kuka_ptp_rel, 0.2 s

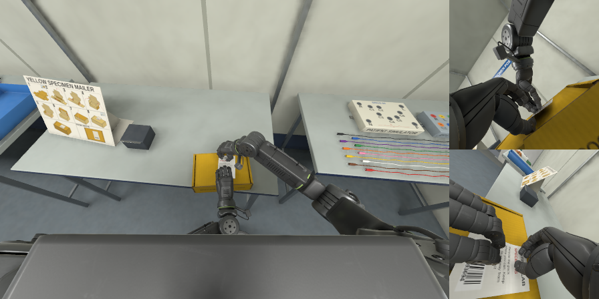R joints 27 23 -52 100 41 -60 -8, 457 0 874, 1 2 -100, 52 85 3, 13, tips 14 28 103, 18 53 104, 4 55 104, -11 59 102, -23 60 92. L joints -7 11 -62 95 82 67 -80, 378 -9 888, 83 6 -56, -56 -3 -83, 34, tips 13 -16 103, 18 -62 105, 3 -62 105, -10 -61 102, -24 -61 92. Torso joints 820. Base. Head 0 57. Camera 121 0 1476, 54 0 -84, 0 -100 0

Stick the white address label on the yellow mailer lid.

R: PTP_REL {A1 0.03, A2 -0.03, A3 -0.01, A4 -0.06, A5 0.01, A6 0.00, A7 -0.01}
R: GRIP(21.2)
R: SET_thumb({thumb_x -0.5, thumb_y -1.3, thumb_z 0.1})
R: SET_index({index_x 0.1, index_y 1.0, index_z 0.1})
L: GRIP(45.4)
L: SET_little({little_x 0.4, little_y -1.3, little_z 0.2})
